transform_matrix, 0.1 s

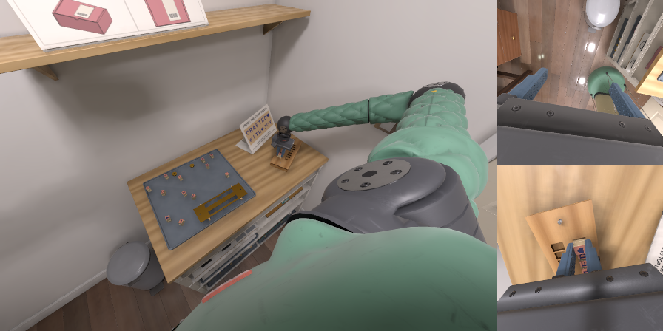R 554 -635 57, 0 0 -100, 92 39 0, 18. L 522 505 284, 0 0 -100, 0 -100 0, 110. Base. Head -38 49. Camera 119 -49 783, 51 -40 -76, -62 -78 0
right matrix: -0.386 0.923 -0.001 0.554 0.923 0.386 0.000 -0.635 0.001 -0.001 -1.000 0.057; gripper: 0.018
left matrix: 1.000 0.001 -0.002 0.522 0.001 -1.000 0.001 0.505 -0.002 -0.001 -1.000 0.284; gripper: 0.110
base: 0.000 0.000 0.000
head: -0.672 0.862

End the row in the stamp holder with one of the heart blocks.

right matrix: -0.385 0.923 -0.001 0.554 0.923 0.385 0.000 -0.635 0.000 -0.001 -1.000 0.051; gripper: 0.009
left matrix: 1.000 0.001 -0.001 0.522 0.001 -1.000 0.000 0.505 -0.001 0.000 -1.000 0.285
head: -0.670 0.862
